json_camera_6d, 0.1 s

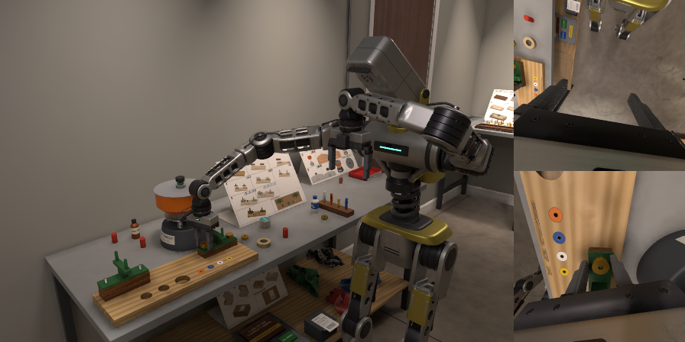R -188 262 1463, 3 95 31, -84 -14 52, 39. L 272 -3 1210, 3 95 31, 68 21 -71, 110. Base. Camera 773, -3 -95 -31
{"right": {"position": [-0.188, 0.262, 1.463], "rotation": [-0.540, 0.277, -0.795, -0.841, -0.143, 0.522], "gripper": 0.039}, "left": {"position": [0.272, -0.003, 1.210], "rotation": [0.737, -0.230, 0.635, 0.675, 0.213, -0.706], "gripper": 0.110}, "base": [0.000, 0.000, 0.000]}

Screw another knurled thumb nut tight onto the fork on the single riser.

{"right": {"position": [-0.188, 0.262, 1.462], "rotation": [-0.262, 0.308, -0.915, -0.965, -0.053, 0.258], "gripper": 0.039}, "left": {"position": [0.272, -0.003, 1.210], "rotation": [0.737, -0.231, 0.635, 0.675, 0.213, -0.706], "gripper": 0.110}, "base": [0.000, 0.000, 0.000]}
